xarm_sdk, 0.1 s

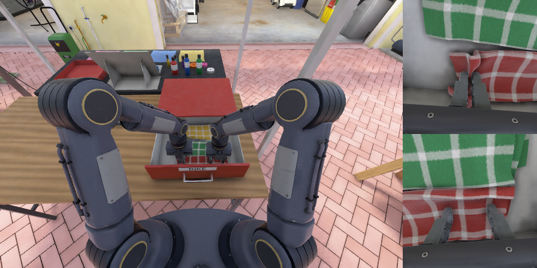R 394 -74 35, -12 2 -99, 2 -100 -2, 50. L 389 93 56, -12 0 -99, 2 -100 0, 5. Base. Head 0 52. Camera 48 0 693, 62 0 -78, 0 -100 0
right.set_servo_cartesian([393.9, -74.4, 35.5, -178.8, 6.7, 1.5])
right.set_gripper_position(383)
left.set_servo_cartesian([389.0, 93.2, 55.8, -179.9, 6.8, 1.3])
left.set_gripper_position(41)
base.move(0.0, 0.0, 0.0)
head.move(-0.1, 51.6)

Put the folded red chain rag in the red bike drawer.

right.set_servo_cartesian([393.2, -75.5, 33.0, -178.7, 6.9, 1.5])
right.set_gripper_position(385)
left.set_servo_cartesian([390.0, 86.6, 50.1, -179.9, 6.7, 1.2])
left.set_gripper_position(0)
base.move(-0.1, 0.0, 0.0)
